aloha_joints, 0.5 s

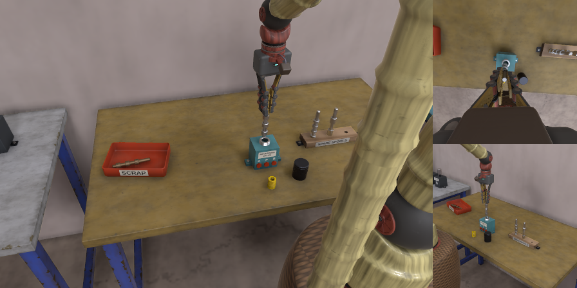R joints -1 -6 49 83 1 54 0, 548 9 1045, -1 1 -100, 1 -100 -1, 9. Torso joints 251. Camera -191 394 1610, 72 -22 -65, -30 -95 -2
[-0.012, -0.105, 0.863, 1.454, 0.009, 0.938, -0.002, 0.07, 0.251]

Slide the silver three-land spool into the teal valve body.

[-0.010, -0.116, 0.915, 1.423, 0.009, 0.928, -0.004, 0.00, 0.251]
